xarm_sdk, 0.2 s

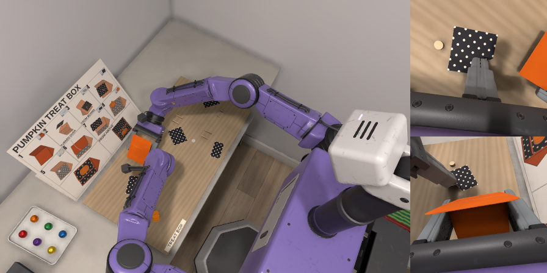R 618 -39 68, -5 83 -55, 99 10 5, 77. L 549 40 38, 32 15 -93, 42 -91 0, 0. Base. Camera 243 264 1074, 18 -43 -88, -85 -51 8
right.set_servo_cartesian([617.6, -39.4, 68.1, 174.7, -56.3, 100.0])
right.set_gripper_position(694)
left.set_servo_cartesian([549.2, 39.8, 37.9, -180.0, -20.9, 24.8])
left.set_gripper_position(0)
base.move(0.0, 0.0, 0.0)

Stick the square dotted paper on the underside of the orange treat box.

right.set_servo_cartesian([617.5, -39.1, 68.0, 174.8, -56.3, 100.0])
right.set_gripper_position(641)
left.set_servo_cartesian([553.1, 42.4, 46.1, -179.7, -15.7, 24.7])
